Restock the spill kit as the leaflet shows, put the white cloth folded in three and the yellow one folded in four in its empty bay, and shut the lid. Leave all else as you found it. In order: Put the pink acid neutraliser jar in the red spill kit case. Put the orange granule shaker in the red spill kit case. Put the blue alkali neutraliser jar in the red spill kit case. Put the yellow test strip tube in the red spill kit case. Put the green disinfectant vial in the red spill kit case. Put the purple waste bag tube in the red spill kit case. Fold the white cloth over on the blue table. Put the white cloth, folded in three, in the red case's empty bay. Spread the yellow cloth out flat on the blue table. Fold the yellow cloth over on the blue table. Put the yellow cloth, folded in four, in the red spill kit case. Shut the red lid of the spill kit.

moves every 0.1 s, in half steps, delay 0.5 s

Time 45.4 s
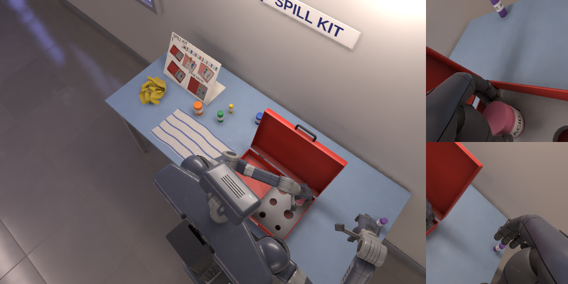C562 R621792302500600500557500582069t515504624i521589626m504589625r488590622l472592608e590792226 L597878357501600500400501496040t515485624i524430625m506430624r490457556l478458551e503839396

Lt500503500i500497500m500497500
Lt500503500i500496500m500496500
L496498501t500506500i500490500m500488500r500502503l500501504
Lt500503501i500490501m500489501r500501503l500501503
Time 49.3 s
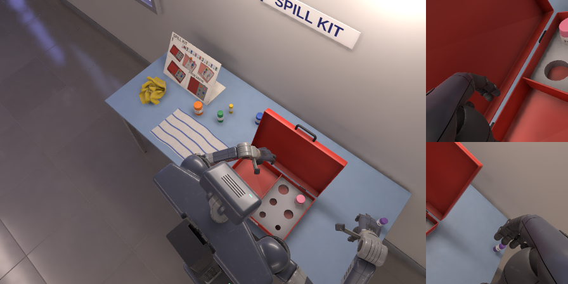C562 R621792302500600500557500582069t515504624i521589626m504589625r488590622l472592608e590792226 L548857401501600500404500471076t515499624i524408626m506408625r490460566l479461559e456848397

L429500575500488500500
L431500576500488500500
L431500576499488502500
L433500576499488502500e471480513
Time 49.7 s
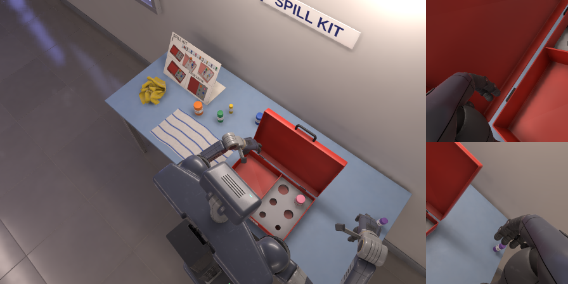C562 R621792302500600500557500582069t515504624i521589626m504589625r488590622l472592608e590792226 L531857417501600500407500462076t515499624i524408626m506408625r490460566l479461559e444849389

L434500579502490501500e472476517
L435500581502490501500e478478519
L438498580500488500500e483478522
L438498580500488500500e485476525
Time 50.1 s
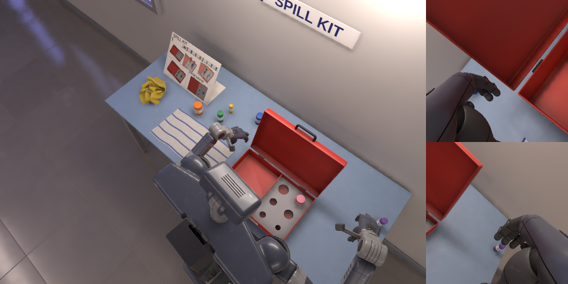C562 R621792302500600500557500582069t515504624i521589626m504589625r488590622l472592608e590792226 L513858436501600500411501454076t515499624i524408626m506408625r490460566l479461559e436847387

L438500580502488501500e487474525
L436500579502488501500e488472528
L436498579500488500500e489470530
L438498580500490500500e493468533
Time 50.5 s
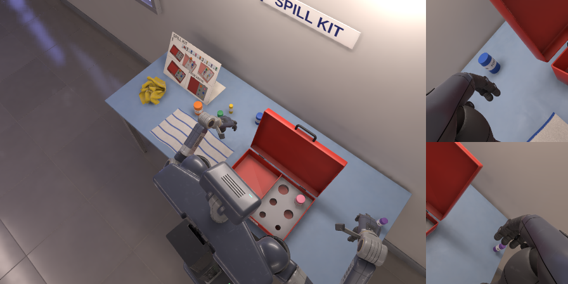C562 R621792303500600500557500582069t515504624i521589626m504589625r488590622l472592608e590792226 L501858452500600500415500447076t515499624i524408626m506408625r490460566l479461559e432843389

L438500580502490501500e496468534
L436500579502488501500e500466535
L438498580502488499500e504462538
L438498578502488501500e507458541
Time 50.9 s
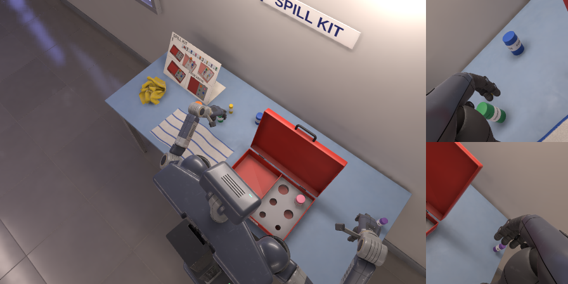C562 R621792303500600500557500582069t515504624i521589626m504589625r488590622l472592608e590792226 L485858472500600500421500439076t515499624i524408626m506408625r490460566l479461559e428835397

L436498578502488501500e514454548
L442498573502490501500e518452547
L465500544502494501500
L488500513
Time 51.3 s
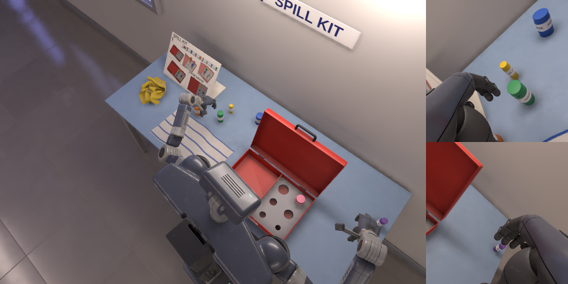C562 R621792303500600500557500582069t515504624i521589626m504589625r488590622l472592608e590792226 L473858488500600500426500433076t515499624i524408626m506408625r490460566l479461559e428829404

hold
hold
hold
hold
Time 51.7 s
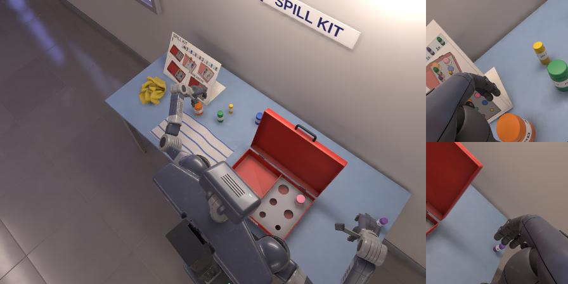C562 R621792303500600500557500582069t515504624i521589626m504589625r488590622l472592608e590792226 L460858506500600500431500427076t515499624i524408626m506408625r490460566l479461559e431819414

hold
L499500496
hold
hold
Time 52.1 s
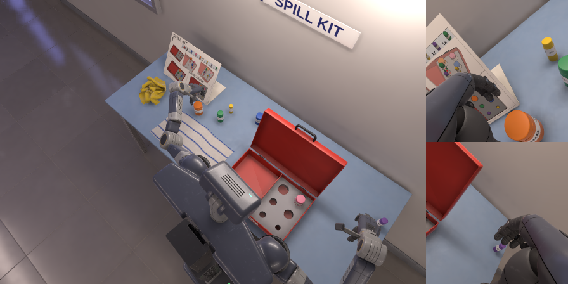C562 R621792303500600500557500582069t515504624i521589626m504589625r488590622l472592608e590792226 L458858508500600501432501427076t515499624i524408626m506408625r490460566l479461559e431818415

hold
L498522501
L495544505
L495550503
L498546501500500500500
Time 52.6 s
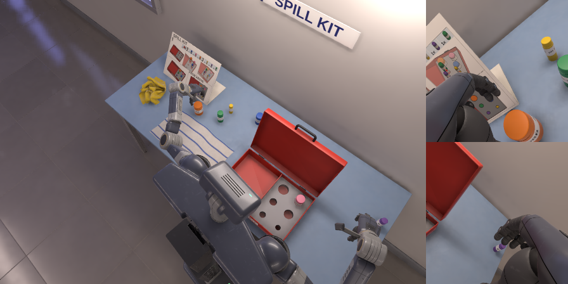C562 R621792303500600500557500582069t515504624i521589626m504589625r488590622l472592608e590792226 L458858508500600501432501427076t515499624i524408626m506408625r490460566l479461559e431818414

L498544499
L499542498
L499542498
L501538498
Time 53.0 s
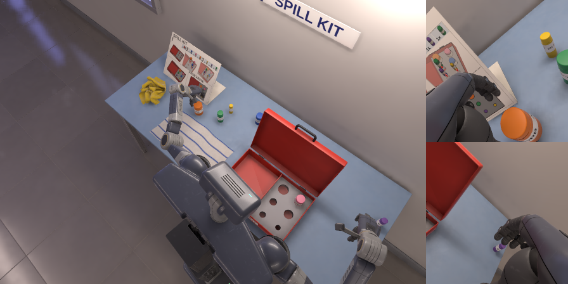C562 R621792303500600500557500582069t515504624i521589626m504589625r488590622l472592608e590792226 L458863508500600501432501427076t515499624i524408626m506408625r490460566l479461559e433819415

L501522498
hold
L499498498
Lt500494500i500503500m500504500
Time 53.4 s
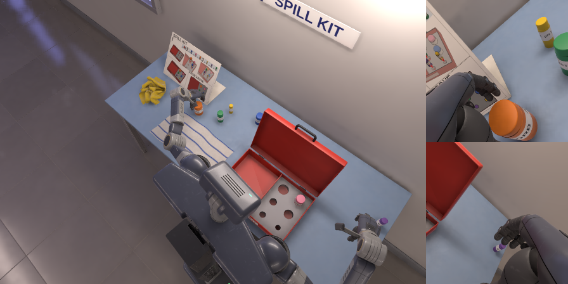C562 R621792303500600500557500582069t515504624i521589626m504589625r488590622l472592608e590792226 L457873509500600500432500427076t515499624i524408626m506408625r490460566l479461559e435822415

Lt500493500i500504500m500505500
Li500504500m500505500
Lt500494500i500504500m500505500
Lt500495500i500504500m500505500
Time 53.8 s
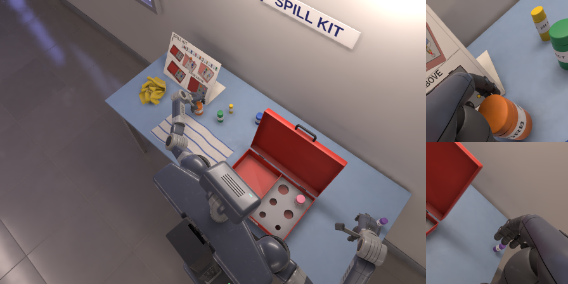C562 R621792303500600500557500582069t515504624i521589626m504589625r488590622l472592608e590792226 L458879509500600500432500427076t515499624i524408626m506408625r490460566l479461559e437823415

Lt500495500i500504500m500505500
Lt500496500i500505500m500505500
Lt500501500i500504500m500505500
Li500505500m500505500
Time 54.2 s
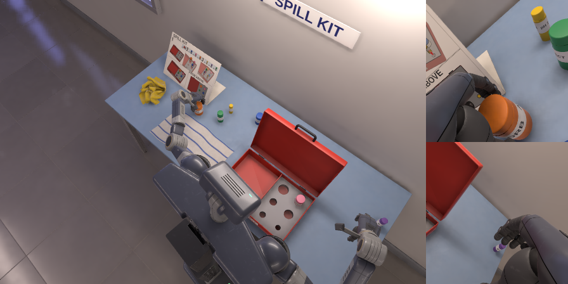C562 R621792303500600500557500582069t515504624i521589626m504589625r488590622l472592608e590792226 L458879509500600500432500427065t515492624i524412626m506413625r490460566l479461559e437823415

Li500505500m500505500
Li500505500m500505500
Li500501500m500502500
Lt500487499i500504499m500504498r500500499
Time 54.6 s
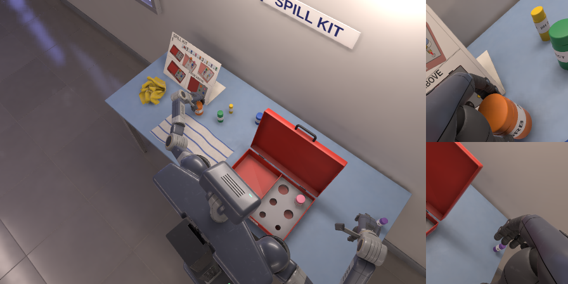C562 R621792303500600500557500582069t515504624i521589626m504589625r488590622l472592608e590792226 L457879509500600500432500427054t515487624i524418626m506419625r490460566l479461559e437823415

Lt501476497i499509498m500508497r500500497l500500497
Lt502468494i499514498m500513496
Lt502471494r500500497
Lt502470494i498516497m500515496r500500497l501499498
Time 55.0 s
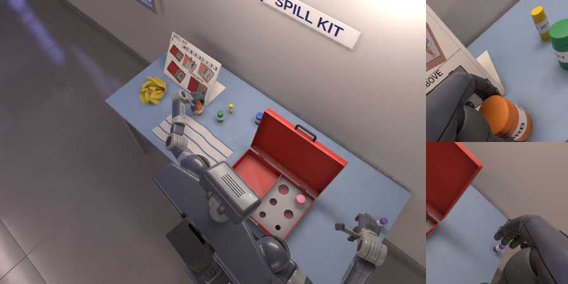C562 R621792303500600500557500582069t515504624i521589626m504589625r488590622l472592608e590792226 L458879509500600500432500427052t515490624i524422626m506424626r490460566l479461559e437823415

Ll501499498
Lr500500497l501499498
Ll500500498
Lt503470493r500499497l500500498
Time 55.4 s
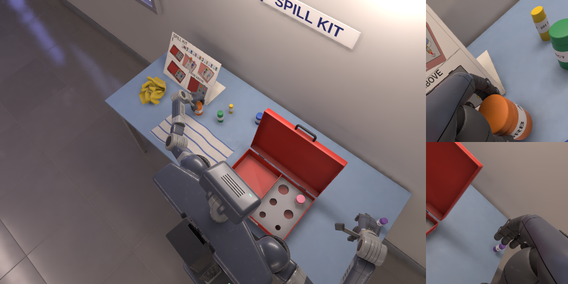C562 R621792303500600500557500582069t515504624i521589626m504589625r488590622l472592608e590792226 L457879509500600500432500427048t515486624i524422625m506424625r490460563l479460557e437823415

hold
L501496498l500499498
hold
Lr499499499
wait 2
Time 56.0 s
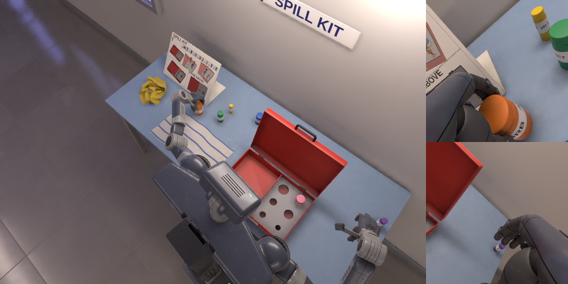C562 R621792303500600500557500582069t515504624i521589626m504589625r488590622l472592608e590792226 L458879509500600500432500427048t515487624i524423625m506425625r490460558l479459553e437823415

L499464496r500498499
L505432491
L523430469500504500500e470500481
L544448446500510500500e471518469
L557468431500512500500e481532463
L566482423500514500500e488536461
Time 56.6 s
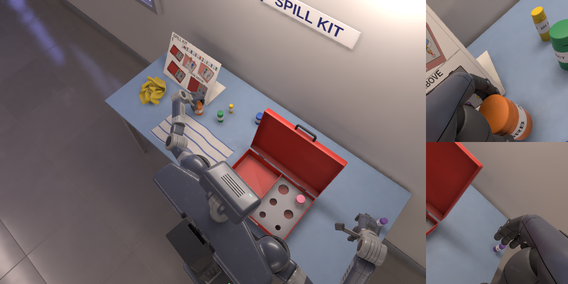C562 R621792303500600500557500582069t515504624i521589626m504589625r488590622l472592608e590792226 L458876508500600500432500427048t515486624i524423625m506425625r490458557l478458551e436823414

L568486422498514499500
L568486422498514499500
L566486421500514500500
L566486421501514498500e503526474
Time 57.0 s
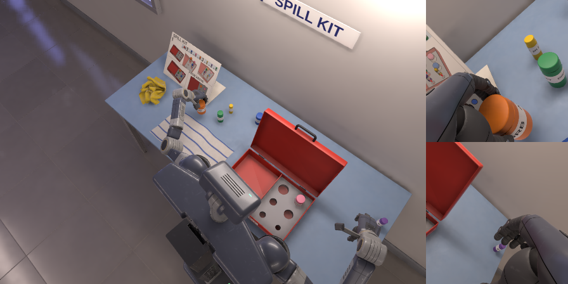C562 R621792303500600500557500582069t515504624i521589626m504589625r488590622l472592608e590792226 L464865501500600501429501430048t515486624i524423625m506425625r490457556l478458551e431824410

L566486421499514498500e504520478
L566488423498514499500e509520482
L567488424500514500500e513518485
L568488422500514500500e513516489
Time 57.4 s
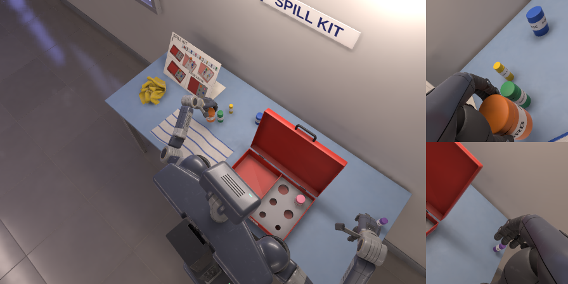C562 R621792303500600500557500582069t515504624i521589626m504589625r488590622l472592608e590792226 L480862483500600501422500438048t515486624i524423625m506425625r490457556l478458551e430832402

L566486423498514499500e514514494
L566486423498514499500e518514497
L566486421498514499500e519512499
L564486422500514500500e520508504
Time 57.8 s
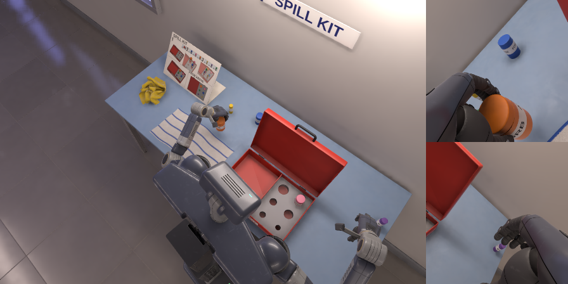C562 R621792303500600500557500582069t515504624i521589626m504589625r488590622l472592608e590792226 L495860466500600501416501446048t515486624i524423625m506425625r490457556l478458551e431838396

L566488423500514500500e523506508
L566488423500514500500e525506513
L566486423499514498500e528504518
L566486423499514498500e533500524
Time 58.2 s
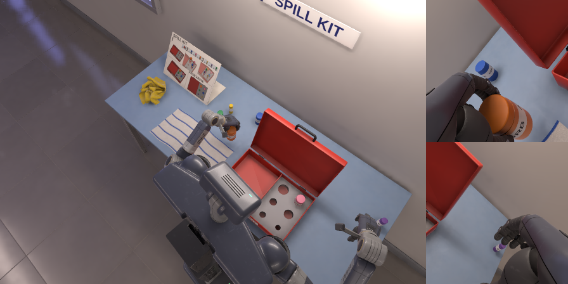C562 R621792303500600500557500582069t515504624i521589626m504589625r488590622l472592608e590792226 L510857449500600501410500455048t515486624i524423625m506425625r490457556l478458551e434842394

L566488423500514500500e538496527
L566488423500514500500e545494532
L566488423498514499500e551492531
L566490423498512499500e556492530
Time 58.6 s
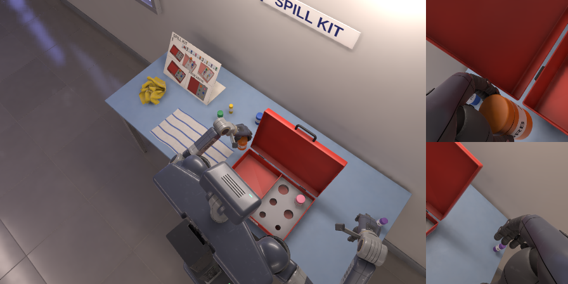C562 R621792303500600500557500582069t515504624i521589626m504589625r488590622l472592608e590792226 L525855432500600501406500465048t515486624i524423625m506425625r490457556l478458551e439843395

L565494425501512498500e560490530
L565498425501512498500
L567502425501512498500
L567506425501510498500
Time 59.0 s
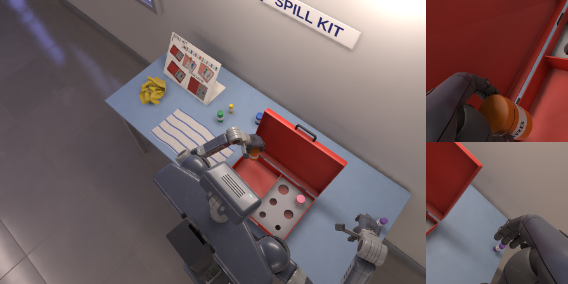C562 R621792303500600500557500582069t515504624i521589626m504589625r488590622l472592608e590792226 L540852414500600500403500476048t515486624i524423625m506425625r490457556l478458551e448843401

L567510425500510500500
L567512425500510500500e576486505
L567512425499510498500e575484499
L561512430499508498500e569486492
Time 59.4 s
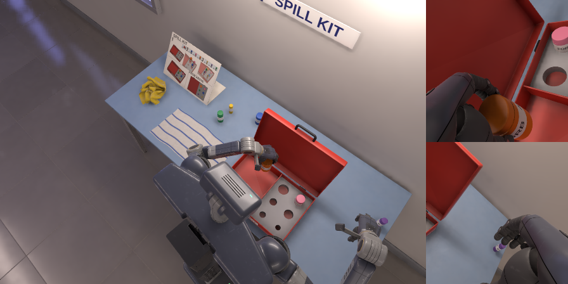C562 R621792302500600500557500582069t515504624i521589626m504589625r488590622l472592608e590792226 L555852398500600500401500485048t515486624i524423625m506425625r490457556l478458551e461841407

L535506458
L508500488501502498500
hold
hold
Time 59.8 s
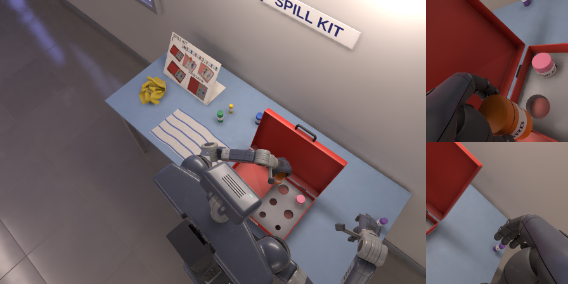C562 R621792302500600500557500582069t515504624i521589626m504589625r488590622l472592608e590792226 L571854381500600500400500493048t515486624i524423625m506425625r490457556l478458551e479838409

hold
hold
L498500501
hold
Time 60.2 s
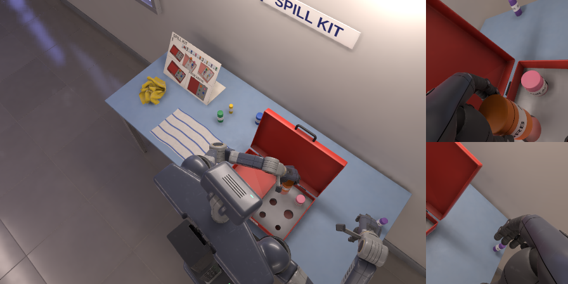C562 R621792302500600500557500582069t515504624i521589626m504589625r488590622l472592608e589792226 L578856373500600501400500496048t515486624i524423625m506425625r490457556l478458551e489836408

hold
hold
L498522501
L499546504
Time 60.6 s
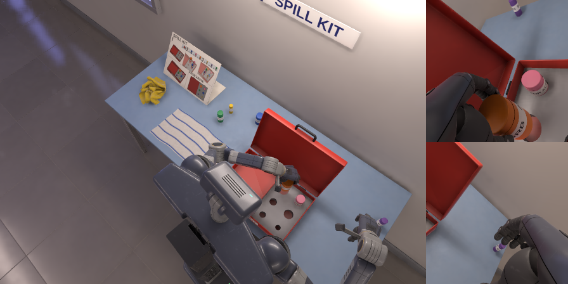C562 R621792302500600500557500582069t515504624i521589626m504589625r488590622l472592608e589792226 L577856373501600500400501496048t515486624i524423625m506425625r490457556l478458551e488836408

L497550503
L498544501
L498538499
L498530501
L496528499
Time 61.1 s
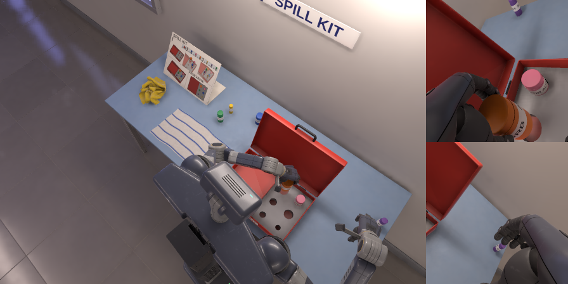C562 R621792302500600500557500582069t515504624i521589626m504589625r488590622l472592608e589792226 L577858374501600500400501496048t515486624i524423625m506425625r490457556l478458551e487838407

L496528499
L498530501e493506496
L498530501e492504498
L498518501
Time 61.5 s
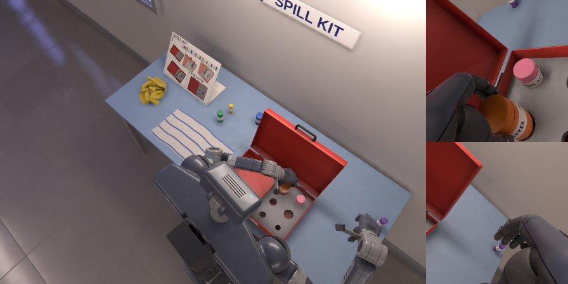C562 R621792302500600500557500582069t515504624i521589626m504589625r488590622l472592608e589792226 L578869374501600500400501496048t515486624i524423625m506425625r490457556l478458551e483842404

L496504499
hold
hold
Lt501477496i499512498m499510497
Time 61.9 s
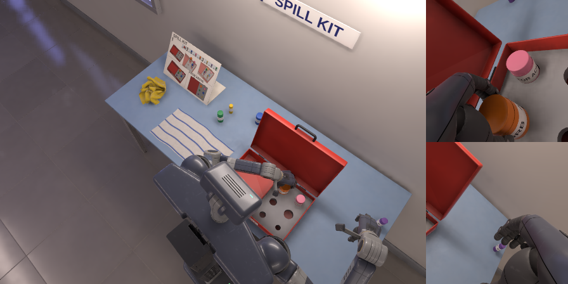C562 R621792302500600500557500582069t515504624i521589626m504589625r488590622l472592608e590792226 L578877374501600500400501496048t515486624i524423625m506425625r490457556l478458551e480845401

Lt500492499i500504499m500504499
Lt500501500i500499500m500499500
Lt500502500i500498500m501498500
Lt500503500i500497500m500497500
